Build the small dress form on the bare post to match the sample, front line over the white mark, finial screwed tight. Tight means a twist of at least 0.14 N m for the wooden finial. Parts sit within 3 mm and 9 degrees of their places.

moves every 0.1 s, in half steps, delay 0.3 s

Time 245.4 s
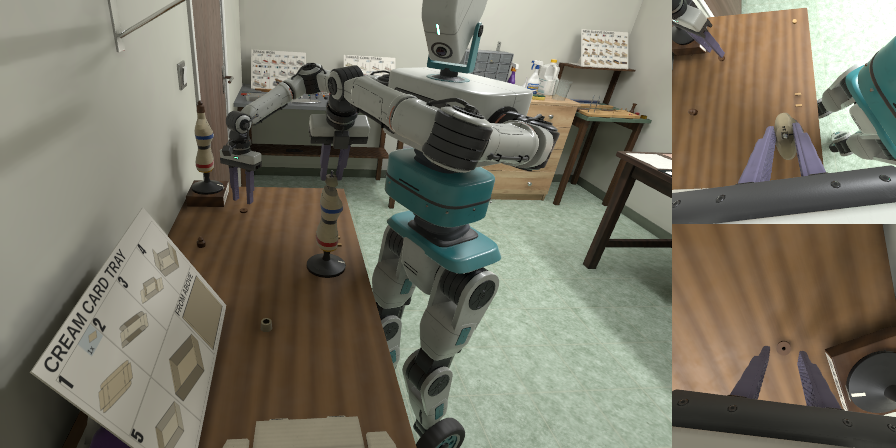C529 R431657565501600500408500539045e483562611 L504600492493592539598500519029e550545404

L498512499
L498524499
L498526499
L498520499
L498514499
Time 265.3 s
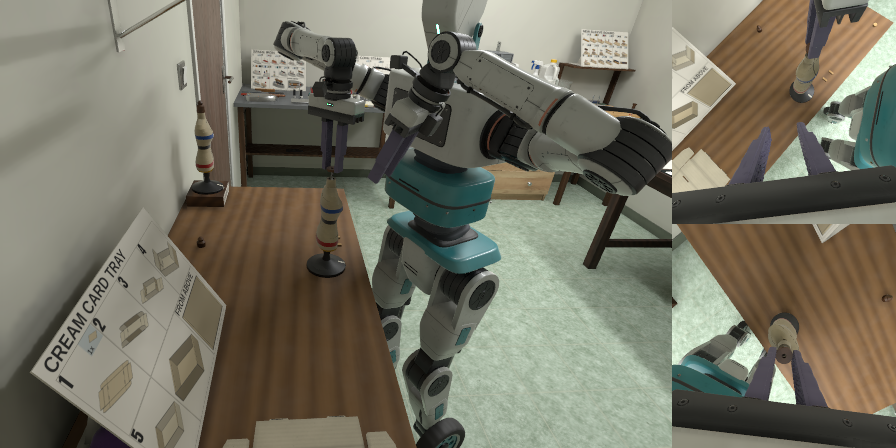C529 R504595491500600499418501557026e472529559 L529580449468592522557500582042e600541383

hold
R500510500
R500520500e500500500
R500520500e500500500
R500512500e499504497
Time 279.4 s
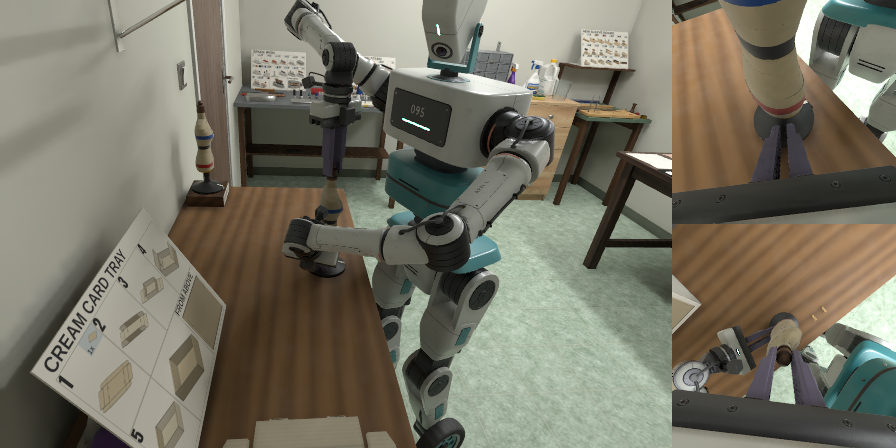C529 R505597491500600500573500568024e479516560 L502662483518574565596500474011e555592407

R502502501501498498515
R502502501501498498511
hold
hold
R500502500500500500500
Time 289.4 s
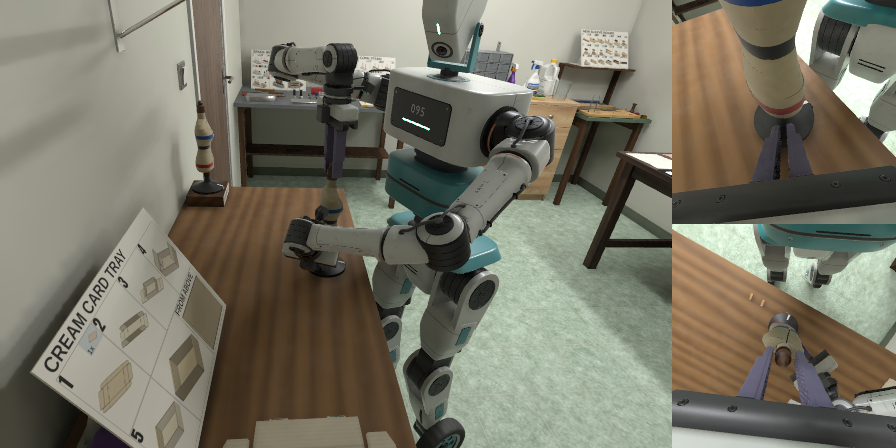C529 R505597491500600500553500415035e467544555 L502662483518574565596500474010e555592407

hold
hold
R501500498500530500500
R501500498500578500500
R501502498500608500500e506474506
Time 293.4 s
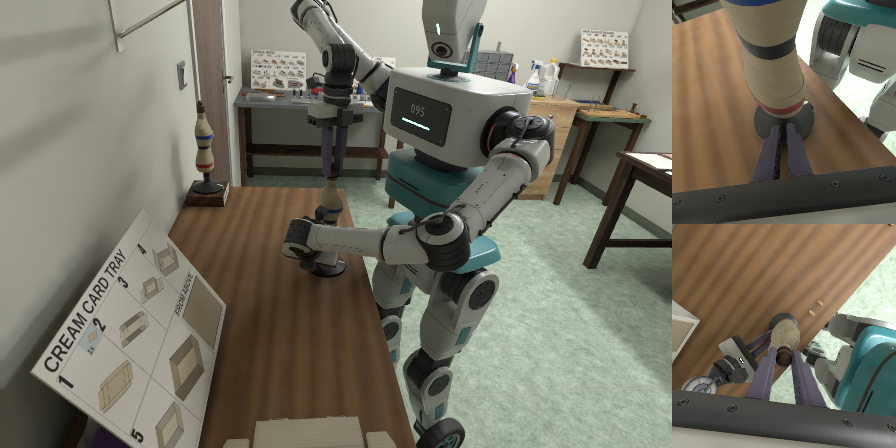C529 R505598491500600500580500560034e483511560 L502662483518574565596500474010e555592407

R501502498500398500500
R501502498498386499500
R498502499500386500500
R497502501500386500500e483528497
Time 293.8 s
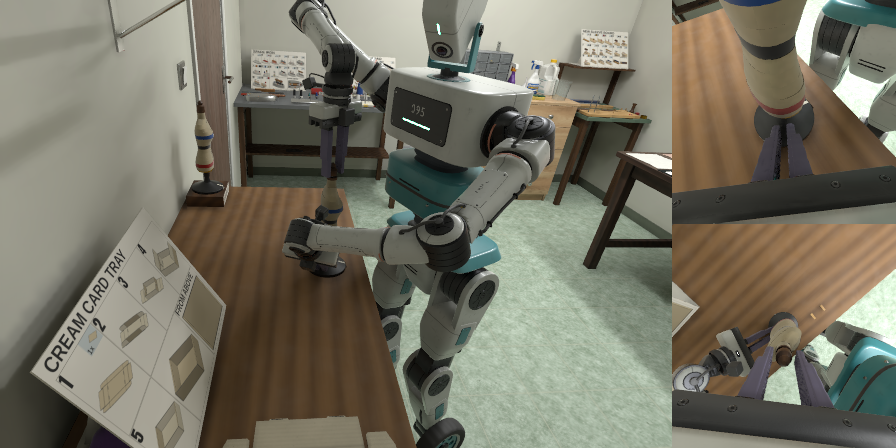C529 R505597491501600500563499577035e481513560 L502662483518574565596500474010e555592407

R498500499500384500500
R500500500498384499500
R500502500498386499500
R500502500500386500500
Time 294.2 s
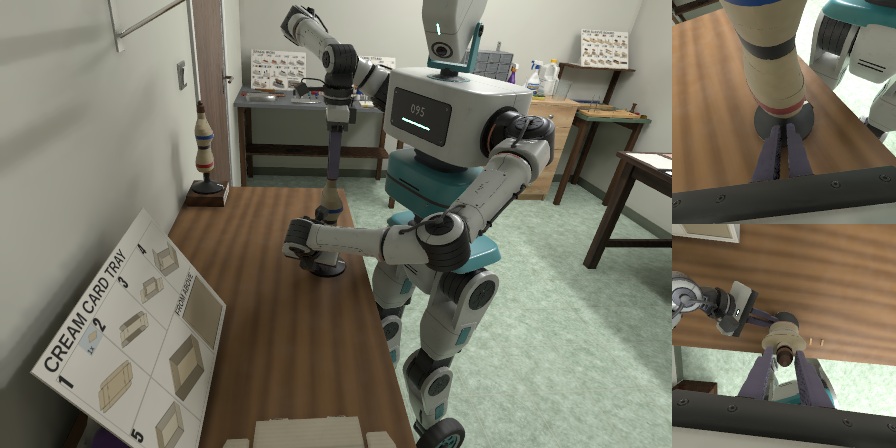C529 R505598491500600500493500600035e476520559 L502662483518574565596500474010e555592407

R498500499500386500500e490522494
R498500499500386500500
R500500500500386500500
R500502500500384500500
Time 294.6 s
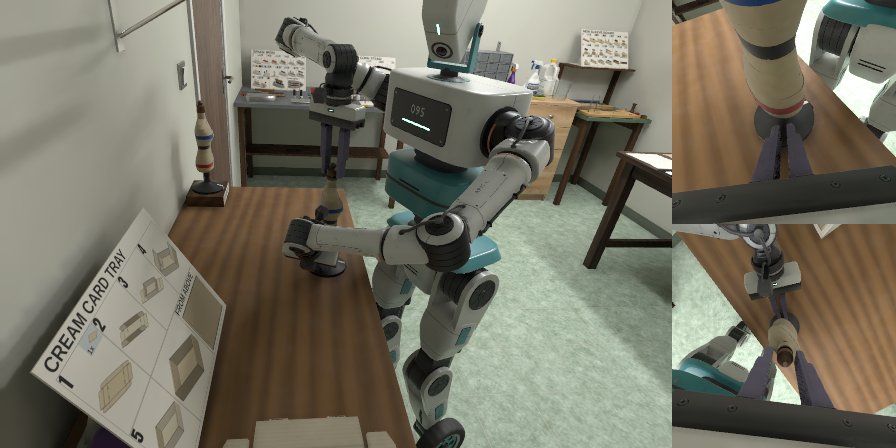C529 R505598491500600500419500559035e472528558 L502662483518574565596500474010e555592407

R498502499500384500500
R500500500500386500500e493520496
R500500500501386498500
R499500502501384498500
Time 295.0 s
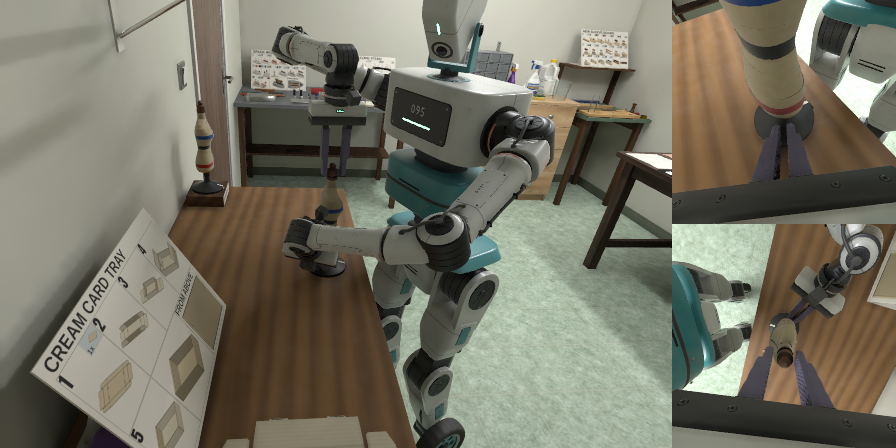C529 R505598491500600500406500466035e470534557 L502662483518574565596500474010e555592407

R498502499498384499500
R498502499498386499500e496520495
R500500500500386500500
R498500499500386500500
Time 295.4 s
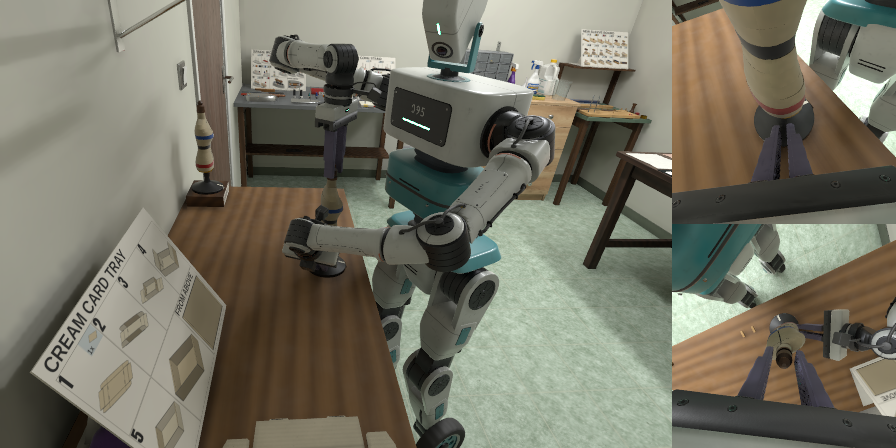C529 R505598491500600500466500406035e468539556 L502662483518574565596500474010e555592407

R498502499500406500465
R497502501500452500500
R500500500
hold
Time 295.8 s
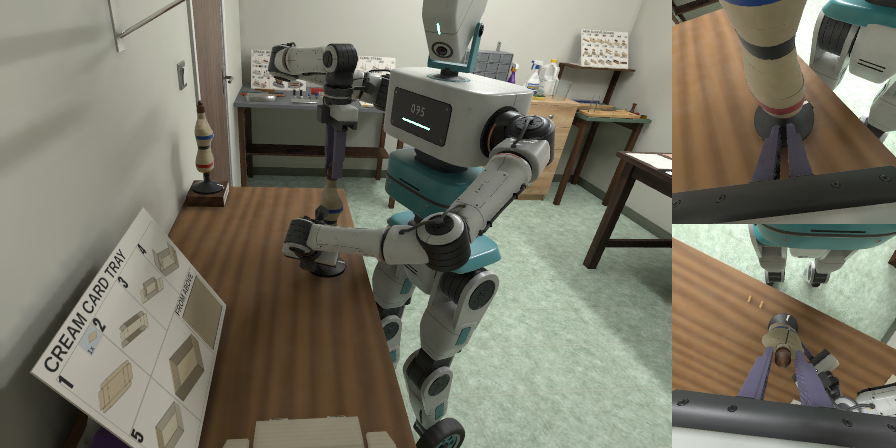C529 R505598491500600499540499408035e467544555 L502662483518574565596500474010e555592407

hold
R501500498500500500500
R501500498500522500500
R501500498500568500500
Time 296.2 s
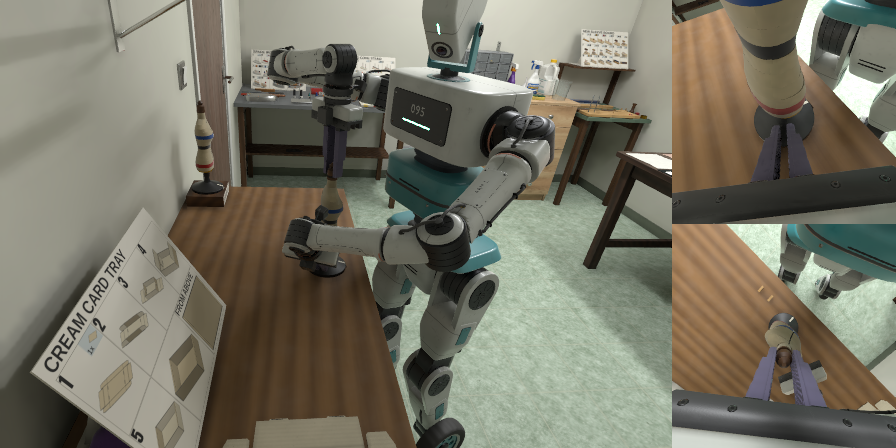C529 R505598491500600500567500425024e467546554 L502662483518574565596500474010e555592407

R501500498500602500500e506474506
R501500498500614500500
R501500498500616500500
R501500498500616500500e506472506
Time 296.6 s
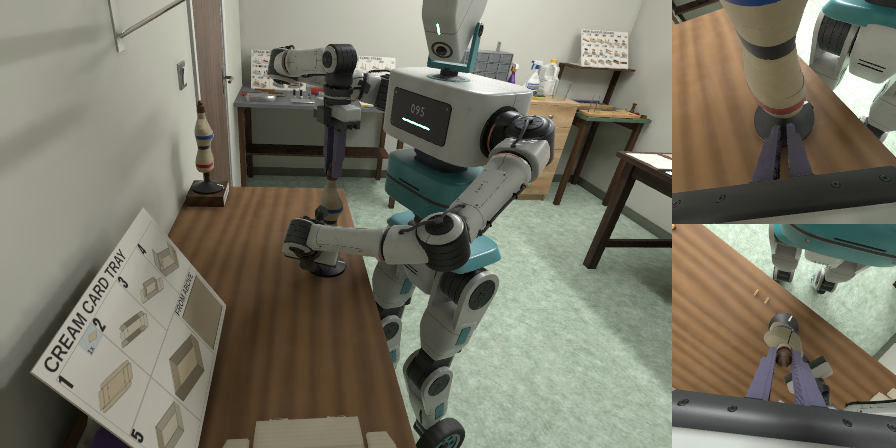C529 R505598491500600500556500417024e467545555 L502662483518574565596500474010e555592407

R501500498501616498500
R500500500501614498500
R500500500500614500500
R500500500500616500500e510470506
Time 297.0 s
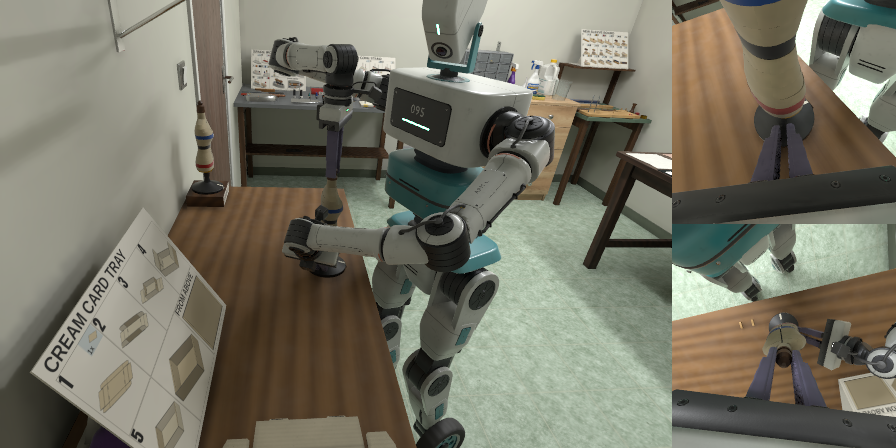C529 R505598491500600500464499407024e468539556 L502662483518574565596500474010e555592407

R500500500501616498500
R502500501501614498500
R502500501500614500500e513470505
R502500501500616500500
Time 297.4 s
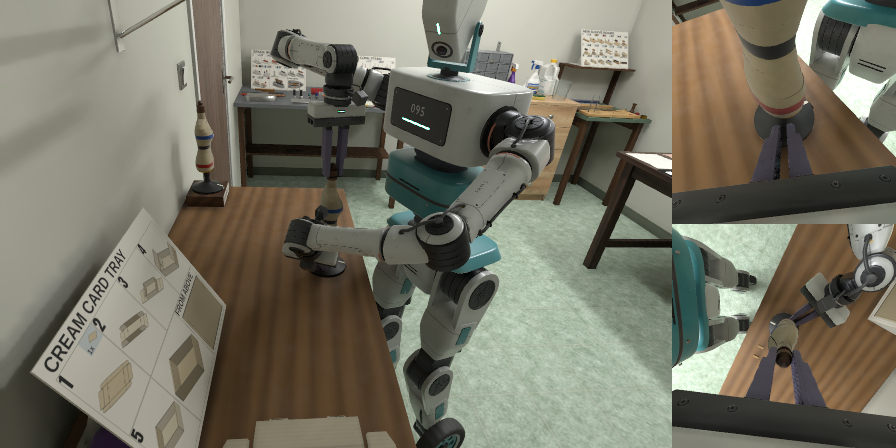C529 R505598491500600500405500467024e470533557 L502662483518574565596500474011e555592407

R503500499501616498500
R503500499501614498500e517468503
R503500499501614498500
R503500499500614500500
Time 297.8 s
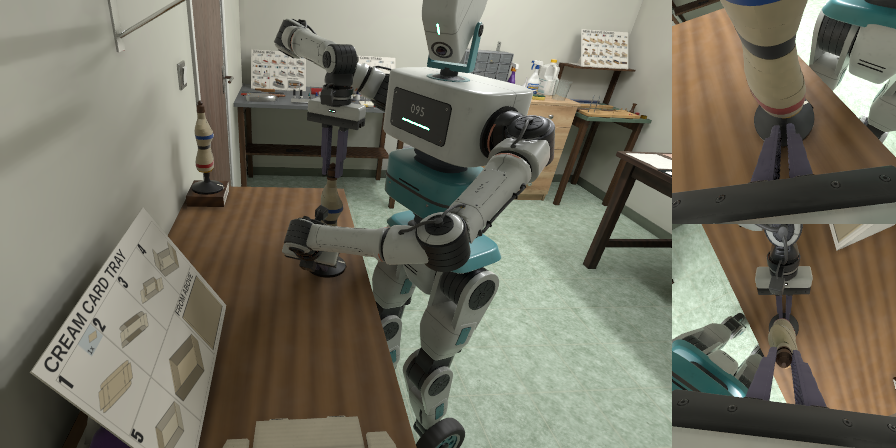C529 R505598491500600500414500551024e473527559 L502662483518574565596500474010e555592407

R503500499500614500500
R503500499501616498500
R503500499501616498500e524462503
R503500499500614500500
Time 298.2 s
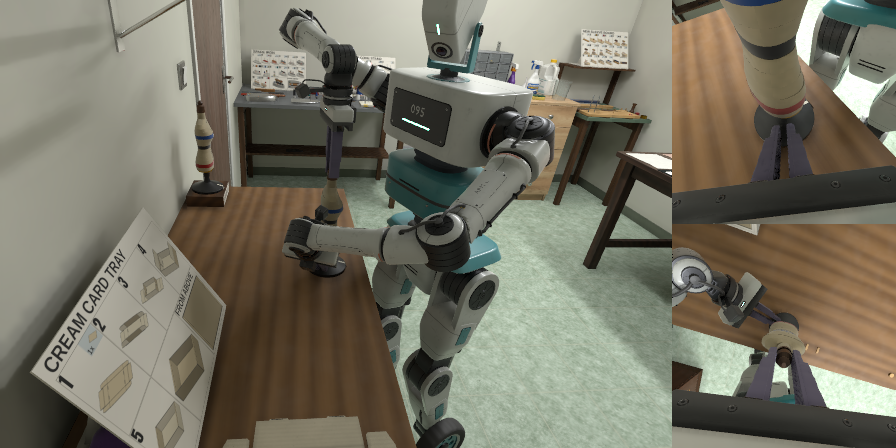C529 R505598491500600500484500599024e476521560 L502662483518574565596500474011e555592407

R503500499500592500500
R503500499501548498500
hold
hold
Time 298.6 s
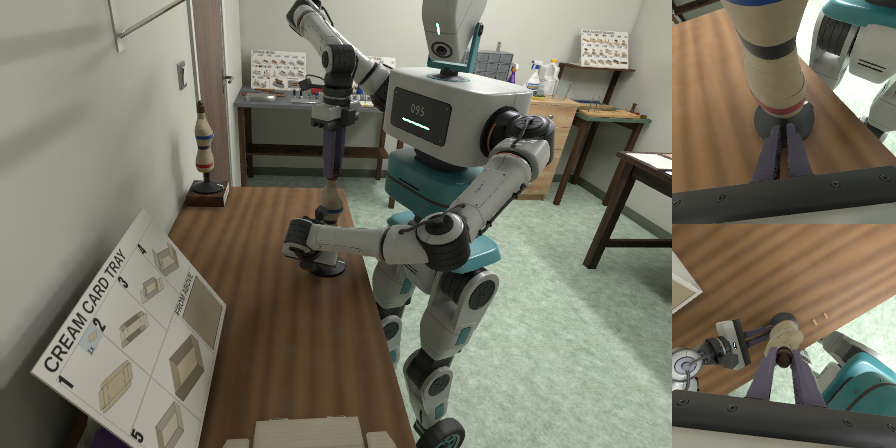C529 R505598491500600500565500576024e481513560 L502662483518574565596500474010e555592407

R501500498500498500514
R501500498500498500511
hold
hold
hold
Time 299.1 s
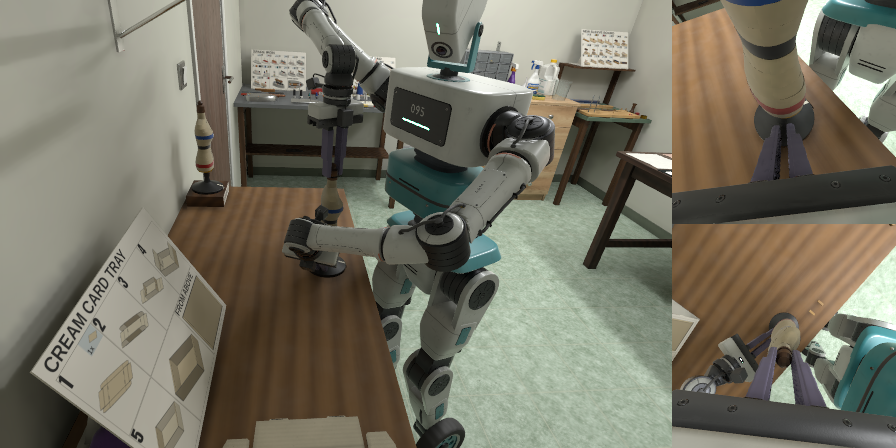C529 R505598491500600500580500560024e482511560 L502662483518574565596500474010e555592407

hold
R498502499501494498500
R500502500501456498500
R500500500500412500507
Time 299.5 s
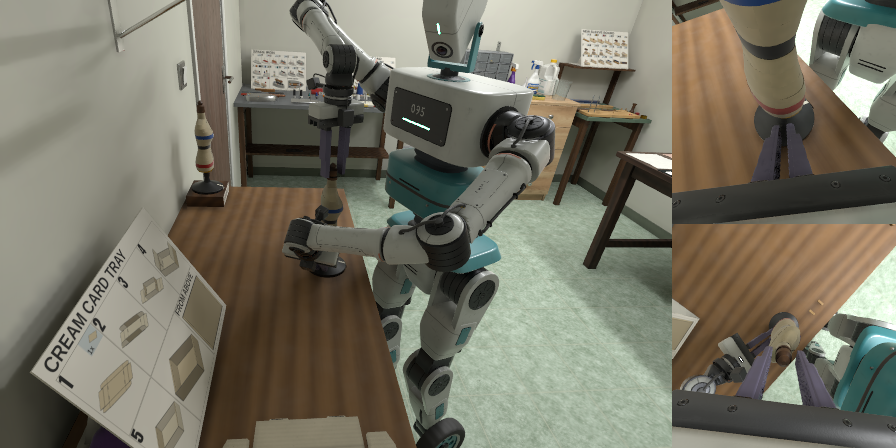C529 R505598491500600500580500561038e482511560 L502662483518574565596500474010e555592407

R498500499499390502500
R498502499500386500500
R500502500500386500500e480530498
R497500501498386499500
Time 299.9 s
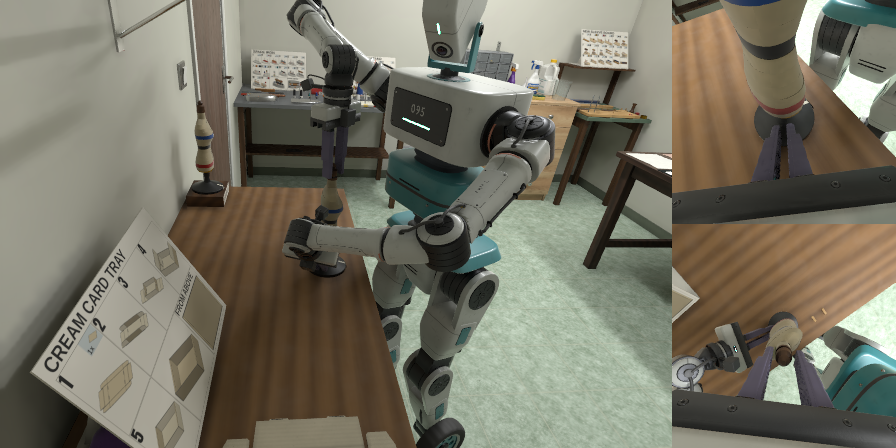C529 R505598491501600500555500584035e480515560 L502662483518574565596500474010e555592407

R500500500500384500500
R500502500500384500500
R498502499500386500500e489526496
R498500499500386500500
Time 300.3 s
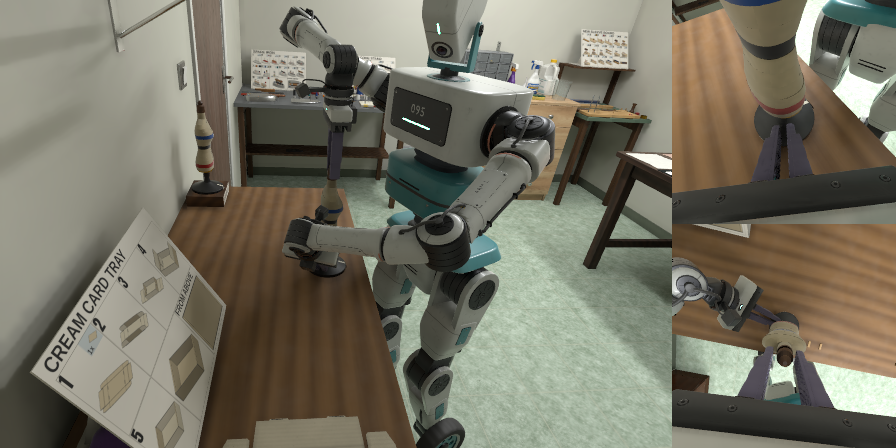C529 R505598491500600500483500598035e475522559 L502662483518574565596500474010e555592407

R498500499500386500500
R500500500500386500500
R500500500500386500500e490522497
R500502500501384498500
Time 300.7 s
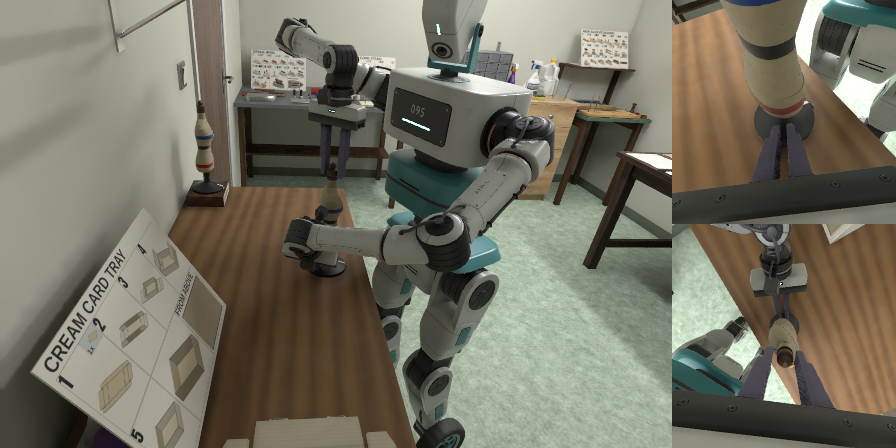C529 R505598491500600500408500540035e472528558 L502662483518574565596500474010e555592407

R500502500501384498500
R498500499500386500500
R498500499498386499500e493524496
R500502500500384500500
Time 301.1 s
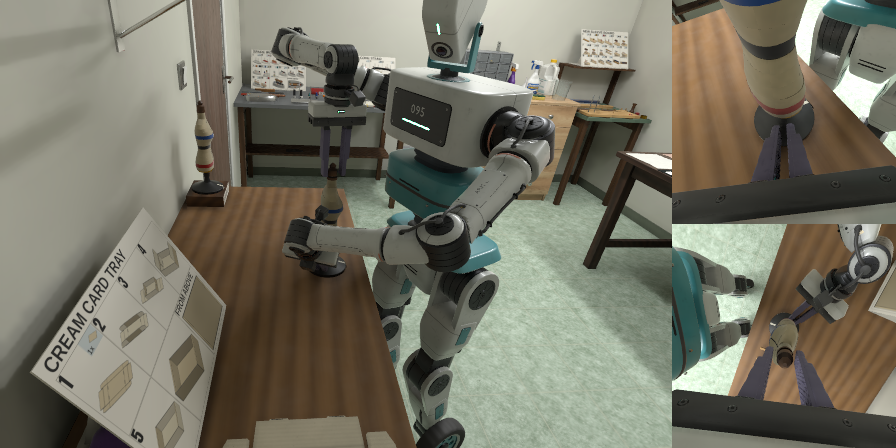C529 R505598491499600500406499466035e470534557 L502662483518574565596500474010e555592407

R499502502500384500500
R500500500500386500500e495520497
R497500501500386500500
R498500499500390500465
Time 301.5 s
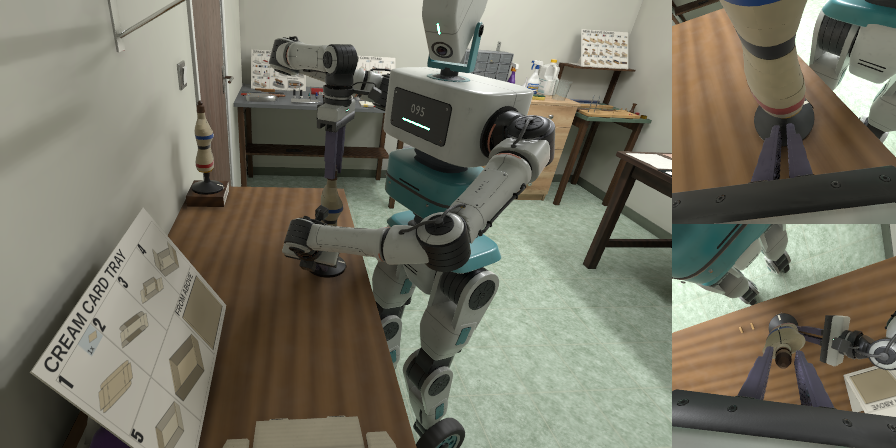C529 R505598491500600500476500403035e468540556 L502662483518574565596500474010e555592407

R498502499500428500500
R500502500500474500500
R500500500
hold
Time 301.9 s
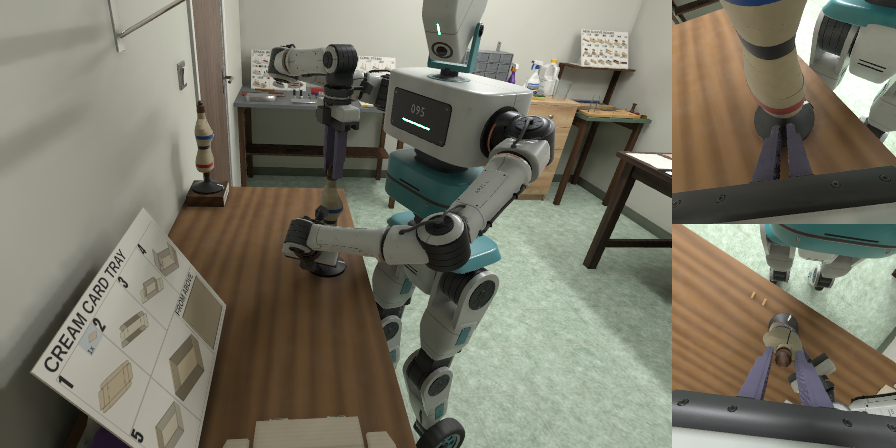C529 R505598491500600499558500418035e467545554 L502662483518574565596500474010e555592407

hold
R499500497500506500500
R499500497500544500500
R499500497500588500500e504478505
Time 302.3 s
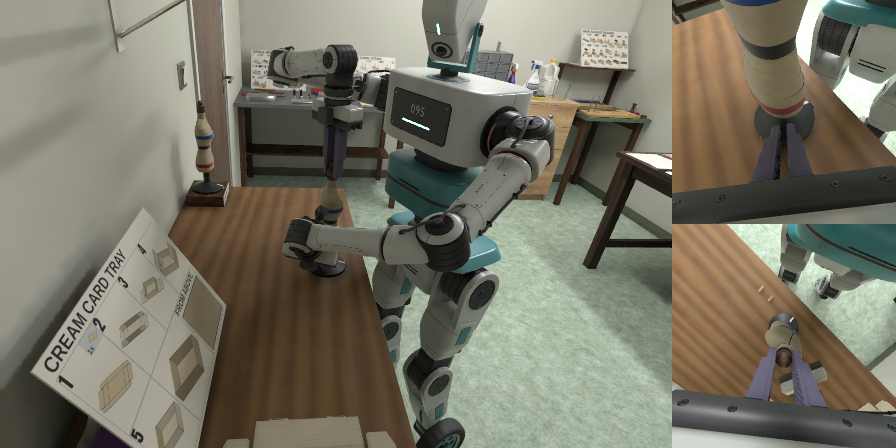C529 R505598491500600500567500425024e467546554 L502662483518574565596500474010e555592407

R501500498500610500500
R501500498500614500500
R499500497501616498500e506474506
R498500499501616498500
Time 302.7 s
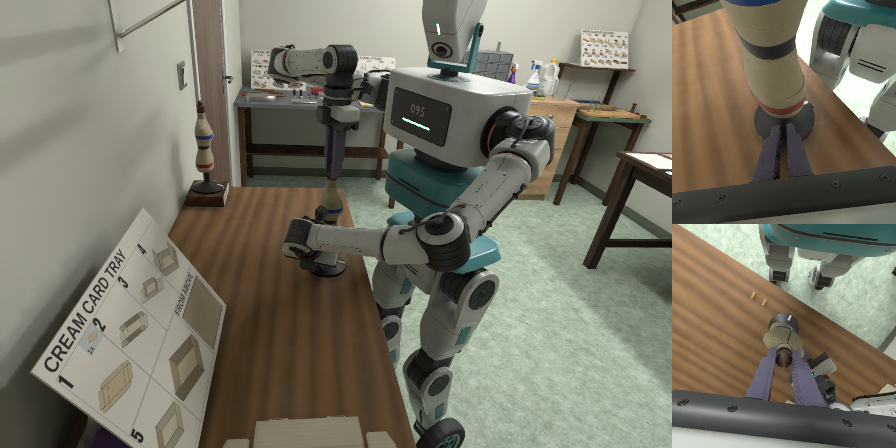C529 R505598491500600500539500408024e467544555 L502662483518574565596500474010e555592407

R500500500500616500500
R500500500502614501500
R500500500501614498500e510470506
R500500500500616500500
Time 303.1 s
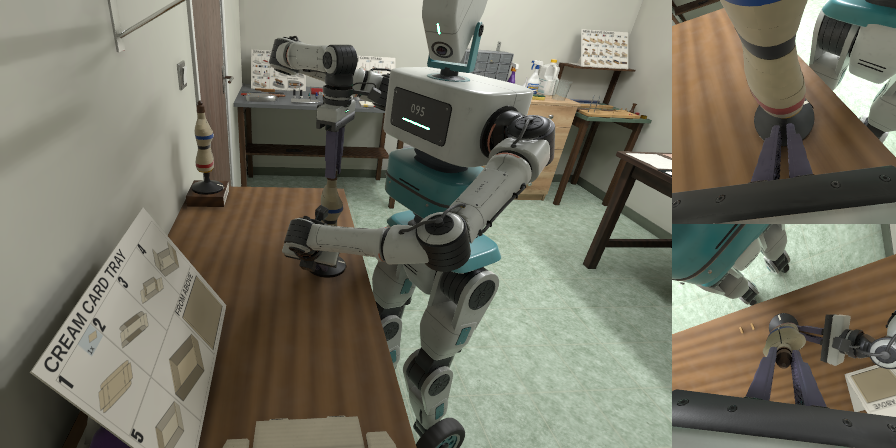C529 R505598491500600500454500411024e468539556 L502662483518574565596500474010e555592407

R500500500500616500500
R502500501501614498500
R502500501501614498500
R502500501500614500500e514468504
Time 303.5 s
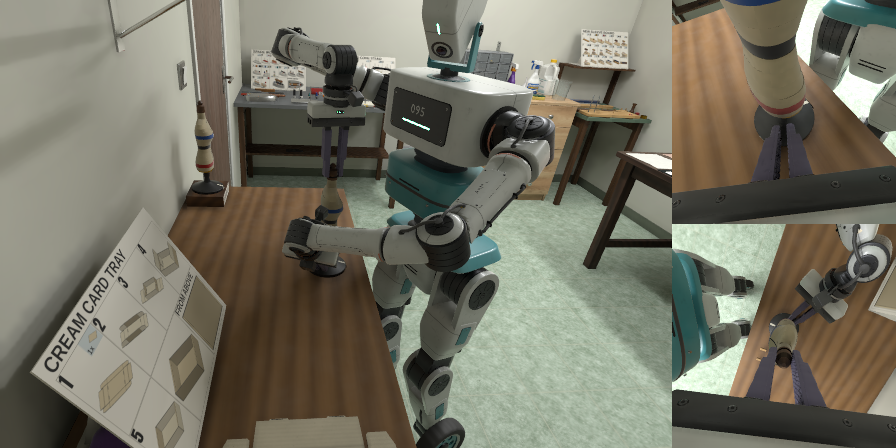C529 R505598491500600500406500467024e470533557 L502662483518574565596500474010e555592407

R502500501501616498500
R502500501501616498500
R504500500501614498500e520466502
R504500500501614498500
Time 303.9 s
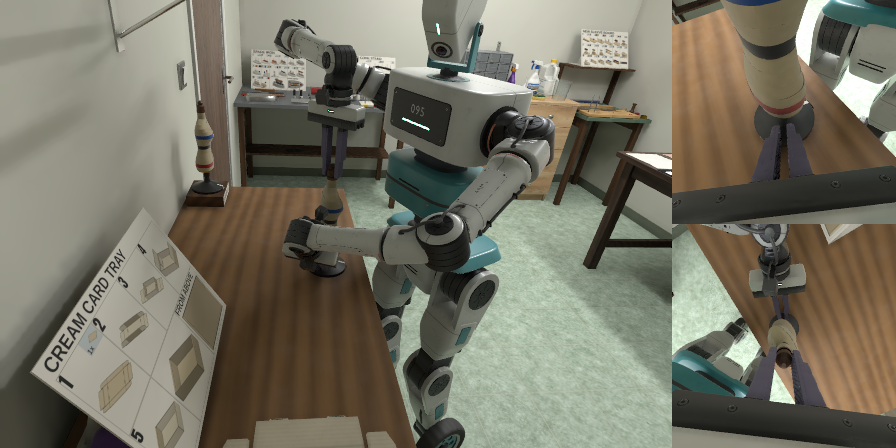C529 R504598491500600500420500560024e473527559 L502662483518574565596500474010e555592407

R504500500501614498500
R503500499501614498500
R503500499501616498500
R503500499500610500500
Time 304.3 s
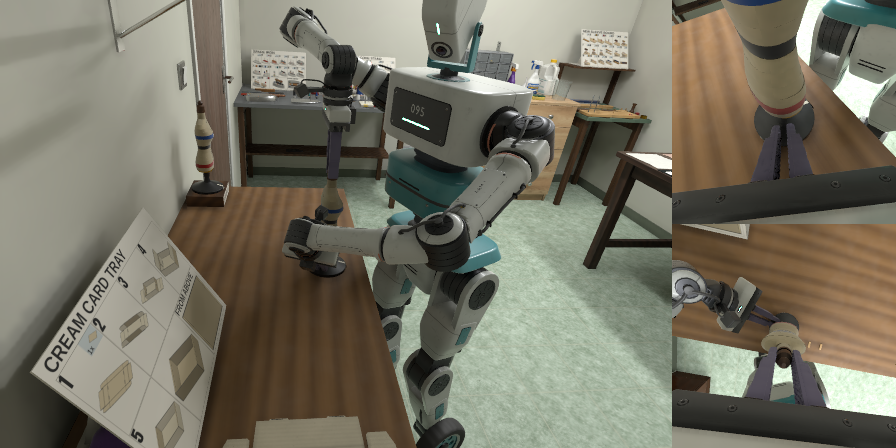C529 R504598491500600500495500600024e476520560 L502662483518574565596500474010e555592407

R503500499500570500500
R504500498501526498500
hold
hold
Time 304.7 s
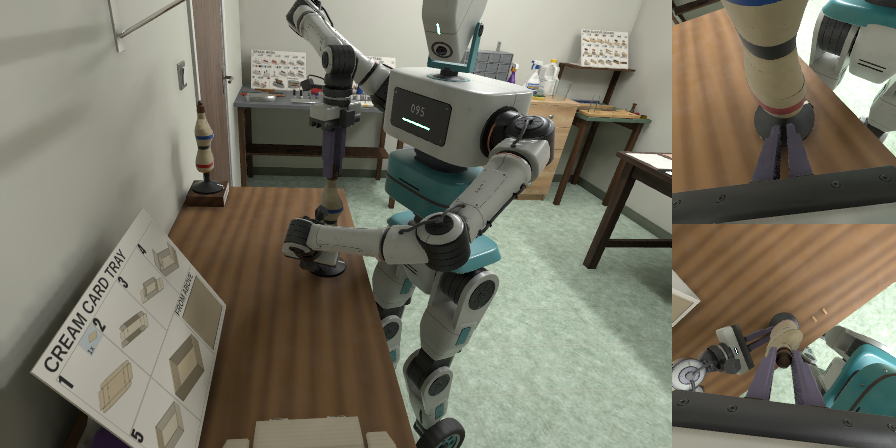C529 R505598491500600500565500576024e481513560 L502662483518574565596500474010e555592407

R501500498501498498515
R501500498501498498511
hold
hold
R500502500500494500500
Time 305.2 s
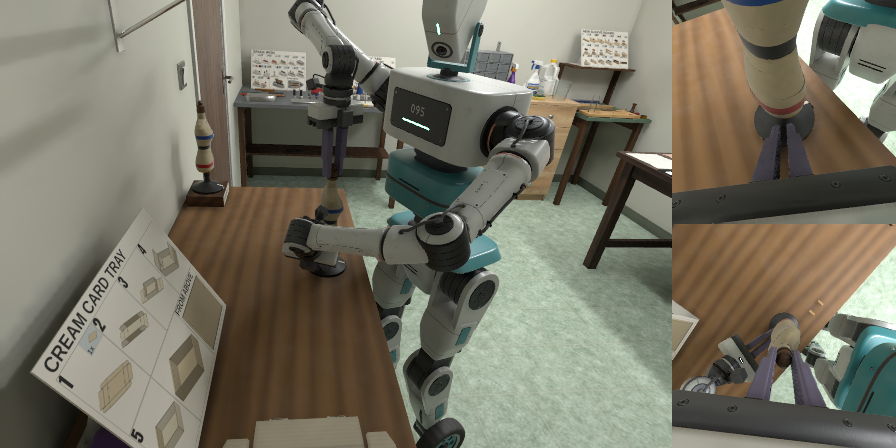C529 R505598491500600500580500560024e482512560 L502662483518574565596500474010e555592407

R500502500500456500500e496508500
R500500500500410500500 L501512498
R498500499500390500500
R498502499500386500500
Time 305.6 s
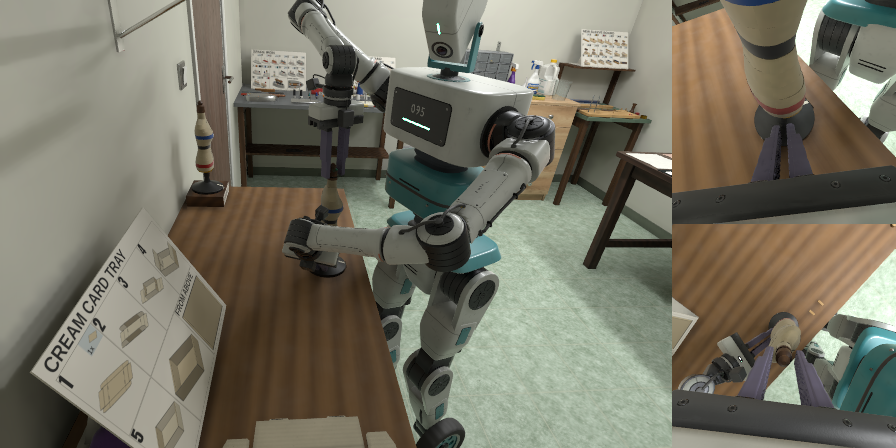C529 R505598491500600500576500565035e481513560 L502662483518574565596500474010e555592407

R498502499500384500500
R497500501500384500500e482530499 L501514498
R497500501500386500500
R500500500501386498500
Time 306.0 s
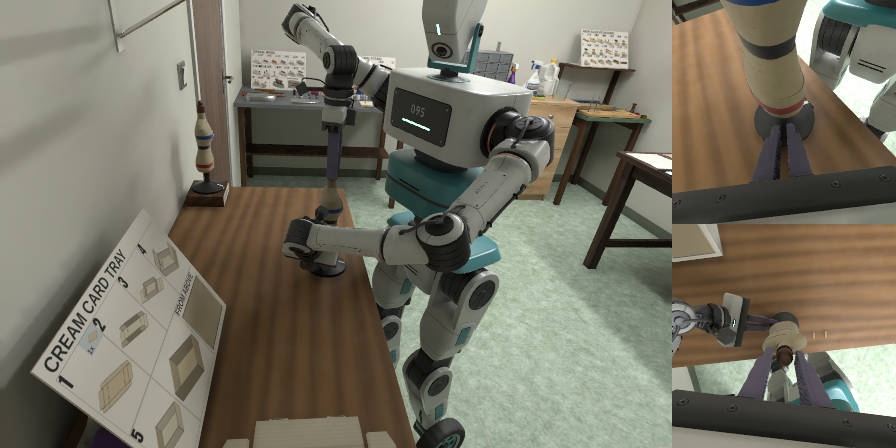C529 R505598491500600500504500600035e477519559 L502662483518574565596500474010e555592407

R500502500501386498500
R498502499498386499500e488526497
R498502499498384499500
R500500500500384500500
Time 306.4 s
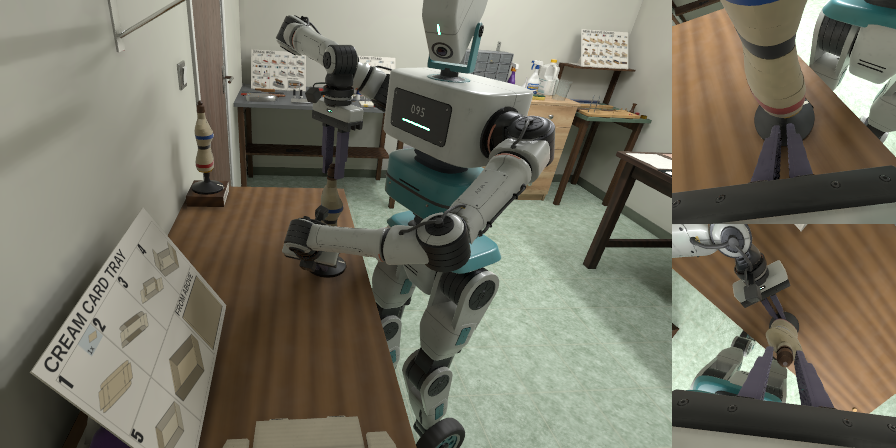C529 R505598491500600501426500568035e473526558 L502662483518574565596500474010e555592407

R498500499500386500500
R500500500500386500500e492520498
R498502499500386500500
R497502501500386500500
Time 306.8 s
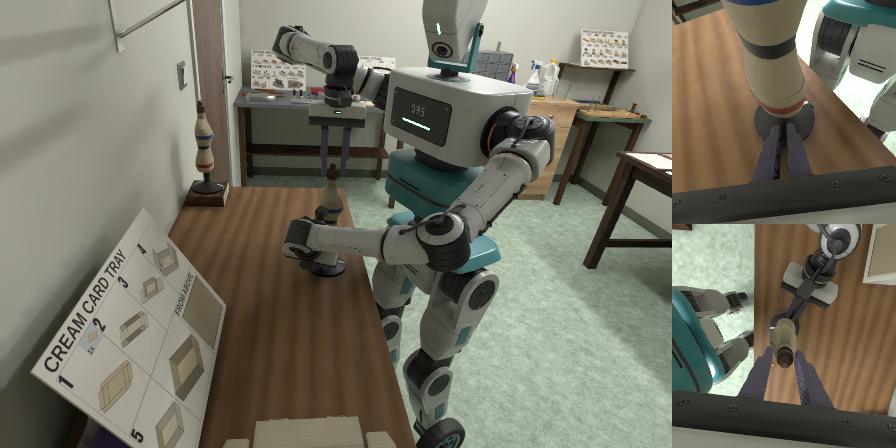C529 R505598491500600500401500487035e471532557 L502662483518574565596500474010e555592407

R498500499501384498500
R498500499500384500500
R500500500500386500500e495518497
R500502500500386500500
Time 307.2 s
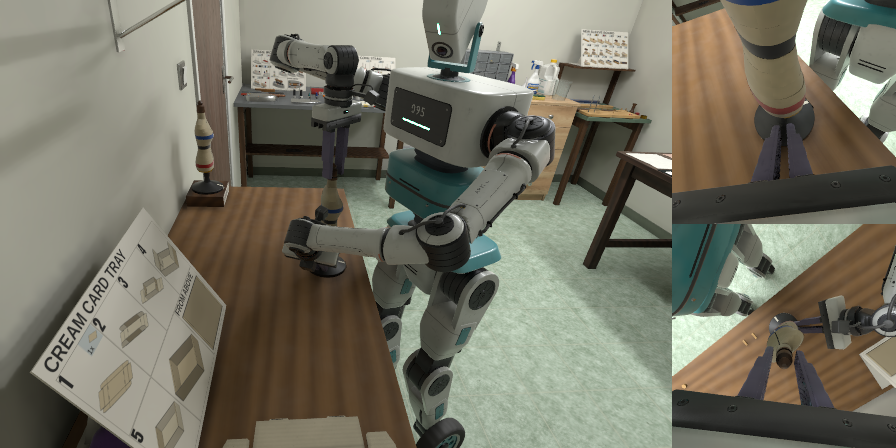C529 R505598491500600500446500416035e469538556 L502662483518574565596500474010e555592407

R497502501500384500500
R498500499500390500465
R500500500501430498500
R500502500500474500500
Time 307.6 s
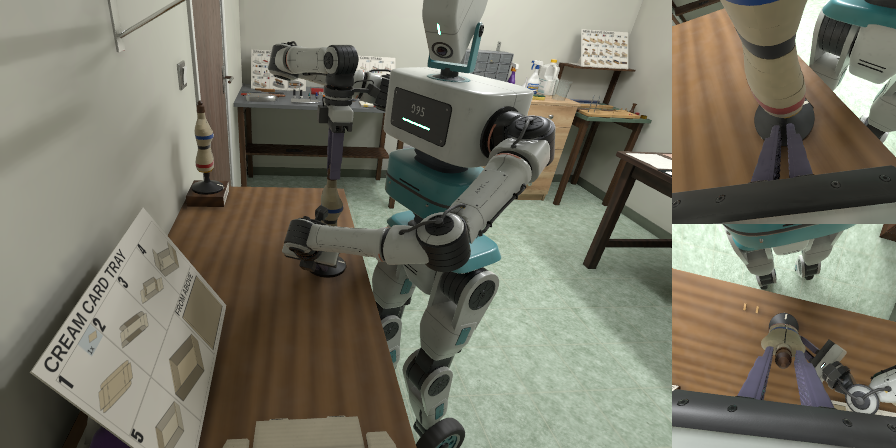C529 R505598491500600500530500404035e467543555 L502662483518574565596500474010e555592407

hold
R498500499500500500500
hold
R499500497500506500500
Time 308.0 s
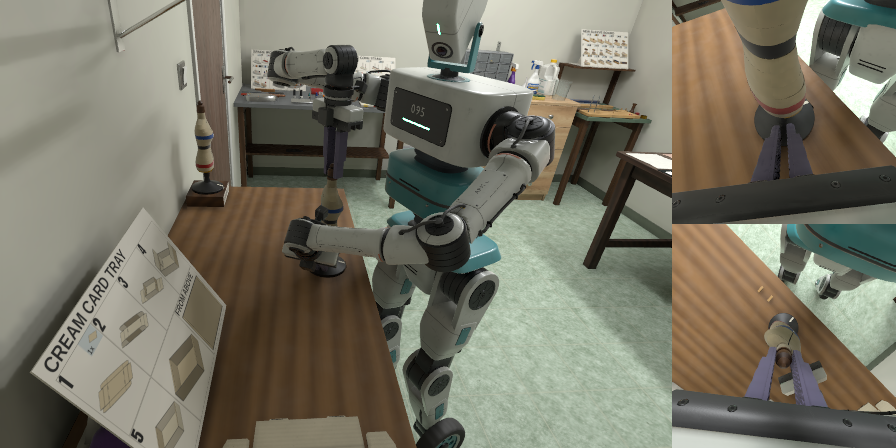C529 R505598491500600500567500425025e467547554 L502662483518574565596500474011e555592407

R499500497500544500500e502484504
R499500497500588500500
R499500497500610500500
R499500497500616500500
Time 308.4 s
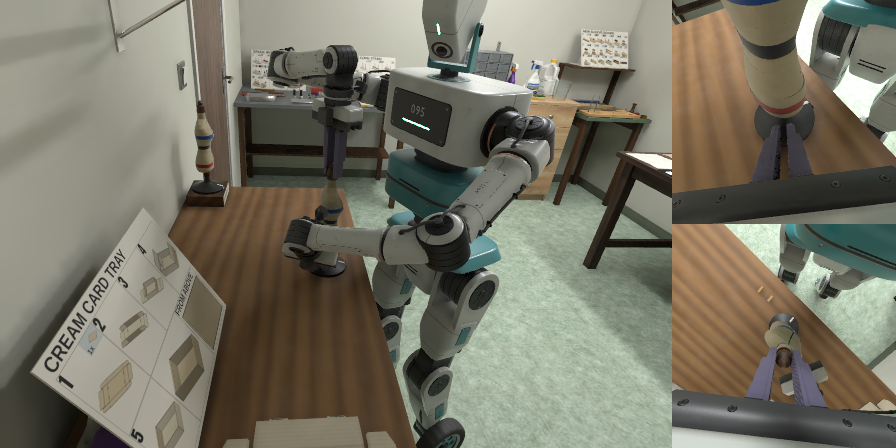C529 R505598491500600500562500422024e467547554 L502662483518574565596500474011e555592407

R498500499500616500500e507474504
R498500499500614500500
R498500499500614500500
R500500500501616498500e510472503
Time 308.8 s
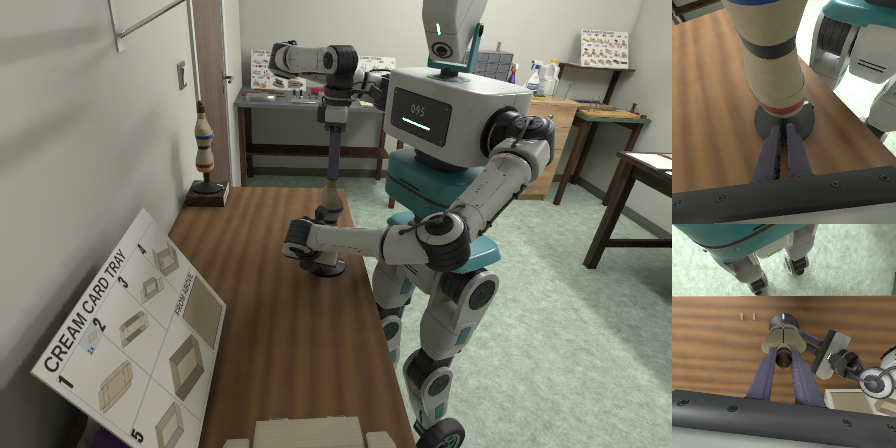C529 R505598491500600500496500400024e468542555 L502662483518574565596500474011e555592407

R500500500501616498500
R500500500500614500500
R500500500500614500500e510470506
R502500501501616498500
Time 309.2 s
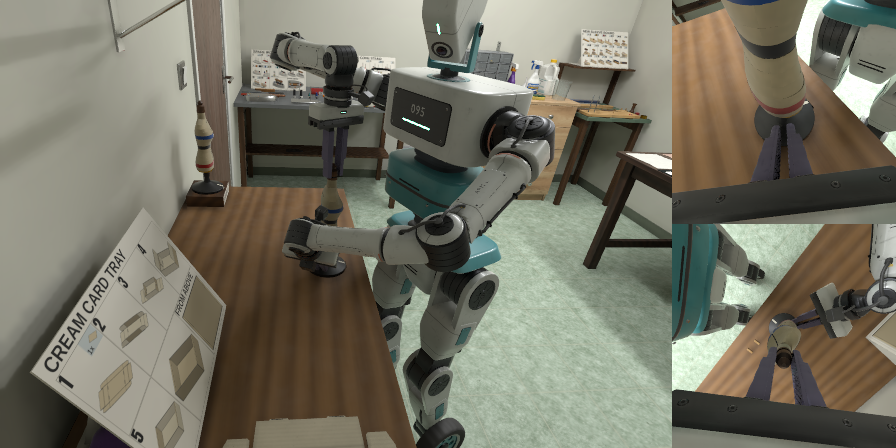C529 R505598491500600500421500439024e469536557 L502662483518574565596500474011e555592407

R502500501501616498500
R502500501501614498500
R502500501501614498500e516468505
R503500502501614498500
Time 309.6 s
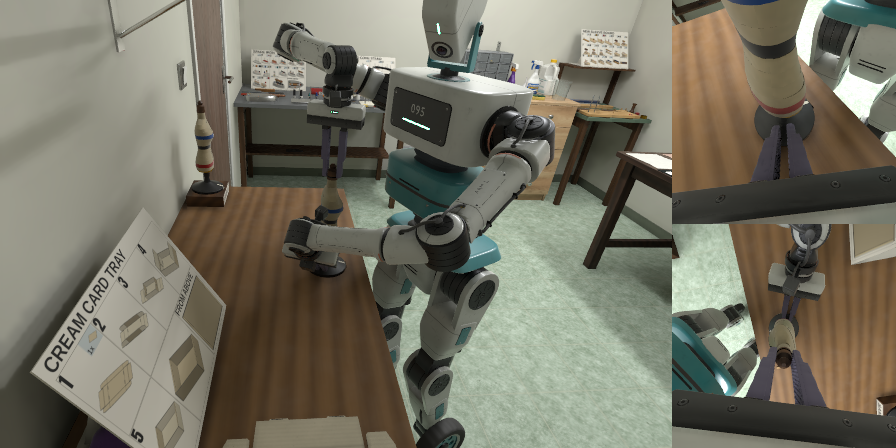C529 R505598491500600500402500521024e471530558 L502662483518574565596500474011e555592407

R504500500501616498500
R504500500501616498500
R504500500501614498500
R503500499501614498500e522464502
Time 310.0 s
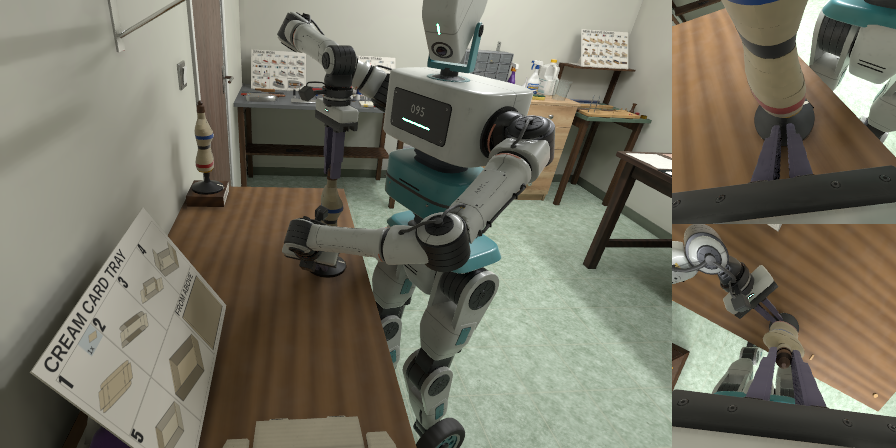C529 R504598491500600500463500593024e474524559 L502662483518574565596500474011e555592407

R503500499501614498500
R501500498500610500500
R498500499502574501500
hold
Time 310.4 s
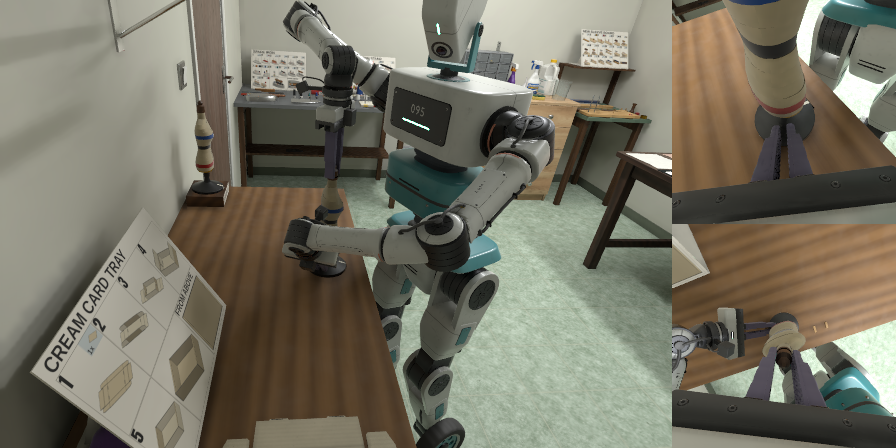C529 R505598491500600500547500588024e478517560 L502662483518574565596500474010e555592407

hold
hold
hold
hold
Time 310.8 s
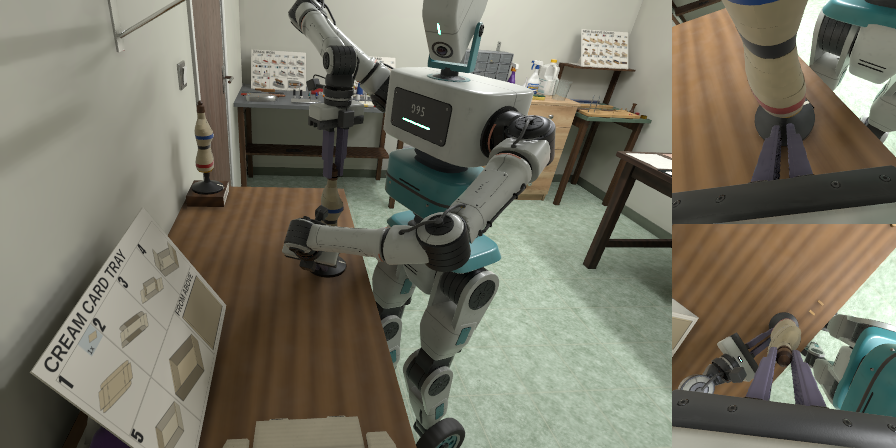C529 R505598491500600500579500561024e482512560 L502662483518574565596500474010e555592407

R497500501
hold
hold
R497500501500502500514
R497500501500502500511
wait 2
R498502499500478500500
R498502499500432500500
R498500499501398498500
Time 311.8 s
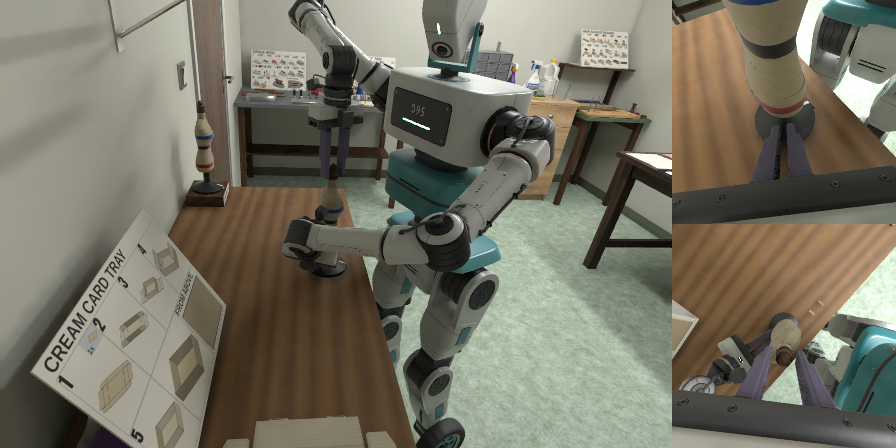C529 R505598491500600500580500561038e481512560 L502662483518574565596500474010e555592407

R498500499501386498500
R498502499498406499465
R498502499498452499500
hold
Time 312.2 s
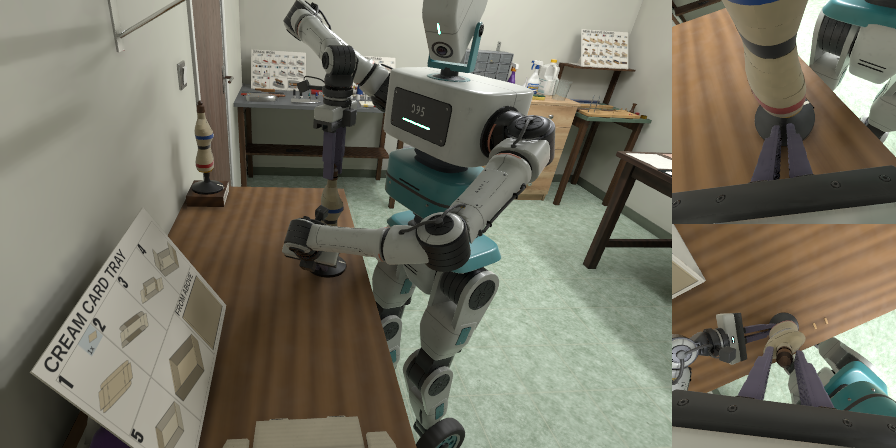C529 R505598491500600500546500589035e478517560 L502662483518574565596500474010e555592407

hold
R498502499500522500500e509486501
R498502499500568500500
R498502499502604501500
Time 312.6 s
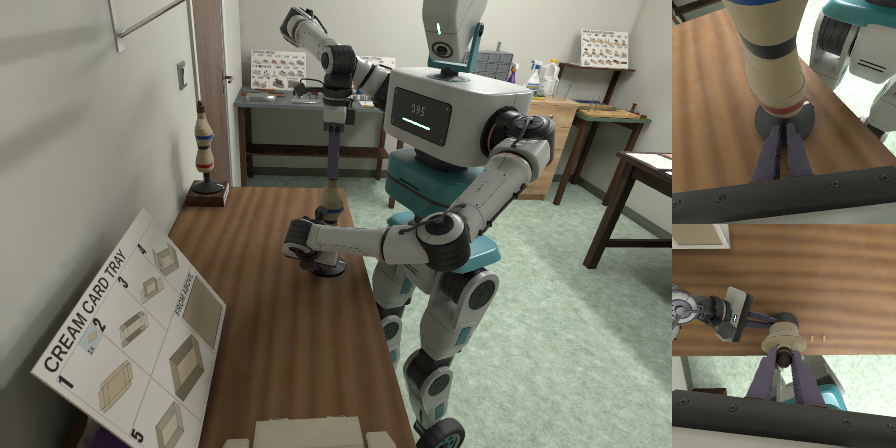C529 R505598491501600500504500600024e476521560 L502662483518574565596500474010e555592407

R499500497502616501500
R499500497500594500500
R498500499500548500500
R498500499500514500500
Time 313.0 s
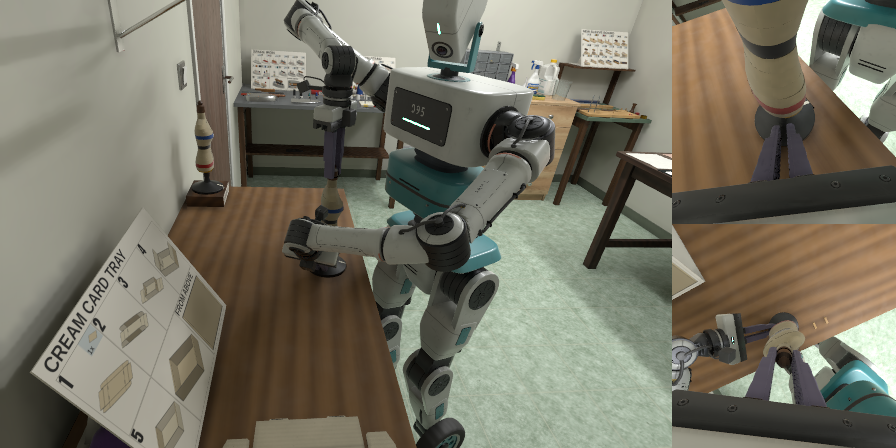C529 R505599491500600500547500588024e479516560 L502662483518574565596500474010e555592407

hold
hold
R498500499500500500514
R498500499500500500511
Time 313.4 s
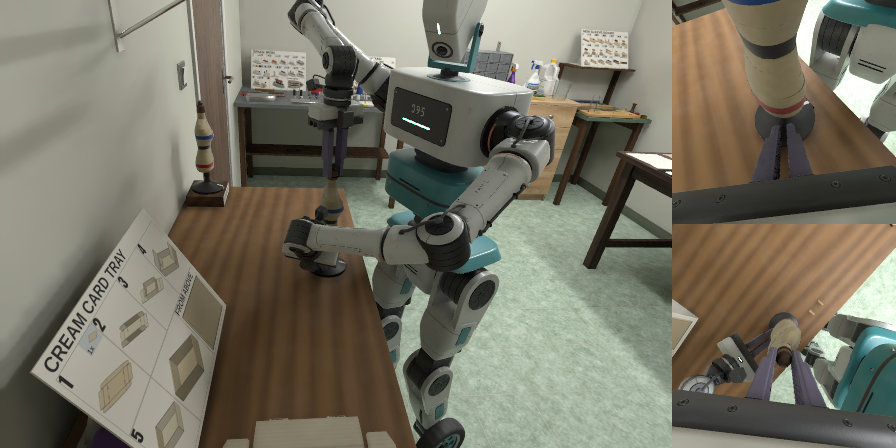C529 R505598491500600500579500561024e481513560 L502662483518574565596500474010e555592407

hold
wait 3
R497502501500478500500
R497502501500434500500
R498500499501400498500
